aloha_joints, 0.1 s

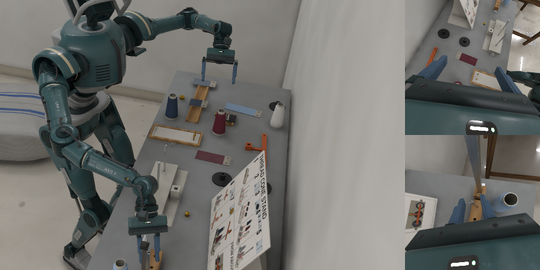R joints 75 42 -76 48 45 -63 -118, 679 -506 132, 44 -46 -77, -73 -69 0, 34. L joints 67 79 -52 114 -67 64 -29, 449 253 295, 36 -63 -69, -87 -49 0, 110. Torso joints 400. Base. Camera 1197 -1261 1283, -37 71 -60, 85 52 9
[1.173, 1.376, -0.915, 1.991, -1.166, 1.114, -0.502, 1.00, 1.317, 0.725, -1.331, 0.841, 0.782, -1.106, -2.059, 0.31, 0.400, 0.000, 0.000, 0.000]

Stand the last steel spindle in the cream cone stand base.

[1.173, 1.376, -0.915, 1.991, -1.165, 1.113, -0.502, 1.00, 1.305, 0.713, -1.330, 0.814, 0.779, -1.082, -2.062, 0.31, 0.400, 0.000, 0.000, 0.000]
